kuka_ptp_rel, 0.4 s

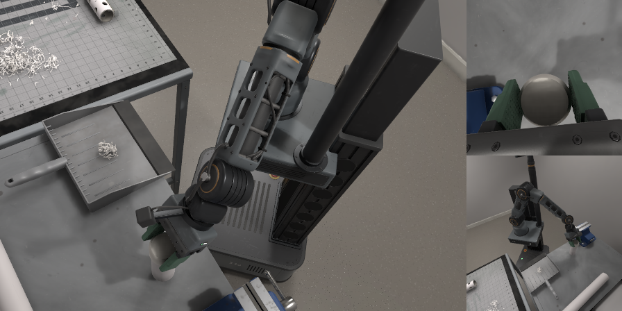R joints -80 24 101 -44 30 -112, 219 530 146, 42 44 -79, 72 -70 0, 56. Torso joints 522. Camera 152 778 906, -2 -53 -84, -97 -21 15

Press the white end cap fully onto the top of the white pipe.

PTP_REL {A1 -0.04, A2 -0.85, A3 -0.57, A4 1.61, A5 1.08, A6 -1.83}
GRIP(45.7)
